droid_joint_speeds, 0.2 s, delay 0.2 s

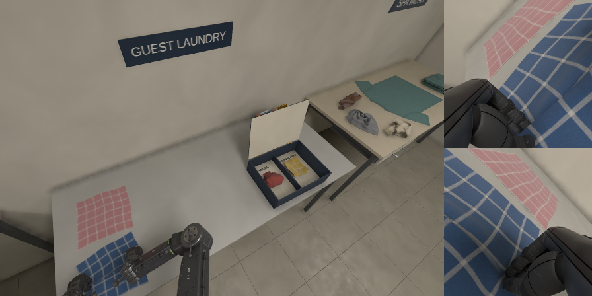R joints 79 33 -115 113 27 -67 100, 474 -78 13, 1 0 -100, 100 7 1, 1, tips 13 30 105, 18 44 106, 3 45 105, -10 44 102, -24 43 92. L joints 87 37 -126 117 25 -63 109, 467 122 13, 1 -1 -100, -100 0 -1, 7, tips 12 -24 105, 18 -42 105, 3 -45 105, -10 -45 102, -23 -75 92. Torso joints 721. Base. Camera 119 -304 1116, 54 -33 -77, -47 -88 5

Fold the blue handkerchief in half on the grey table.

[0.00, 0.00, 0.00, 0.00, 0.00, 0.00, 0.00, 1.00, -0.001, 0.019, -0.003, 0.000, 0.000, 0.000, 0.000, 0.000, 0.000, 0.000, 0.000, 0.000, 0.000, 0.000, 0.000, 0.00, 0.00, 0.00, 0.00, 0.00, 0.00, 0.00, 1.00, 0.000, -0.017, -0.004, 0.000, 0.000, 0.000, 0.000, 0.012, -0.005, 0.000, 0.007, 0.000, 0.000, 0.000, 0.000, 0.000, 0.000, 0.000, 0.00]
